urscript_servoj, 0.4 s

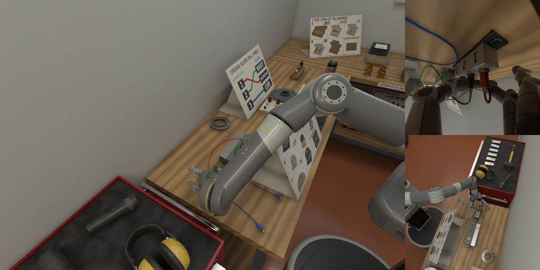R joints -26 66 46 83 122 -108 -95, 592 385 65, 60 -47 -65, 63 77 3, 7, tips 0 -19 160, 30 94 177, 0 12 162, -30 95 177. Torso joints 787. Camera 156 743 783, 61 -44 -66, -61 -79 -4
servoj([-0.4477, 1.1576, 0.8038, 1.4457, 2.1259, -1.8796, -1.6665])
rq_move(243)
set_thumb([0.000, -0.019, 0.160])
set_index([0.030, 0.094, 0.177])
set_middle([0.000, 0.012, 0.162])
set_ring([-0.030, 0.095, 0.177])
set_torso([0.787])

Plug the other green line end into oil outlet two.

servoj([-0.4485, 1.1581, 0.8034, 1.4483, 2.1265, -1.8744, -1.6660])
rq_move(231)
set_thumb([0.000, -0.024, 0.158])
set_index([0.030, 0.119, 0.162])
set_middle([0.000, 0.021, 0.160])
set_ring([-0.030, 0.124, 0.158])
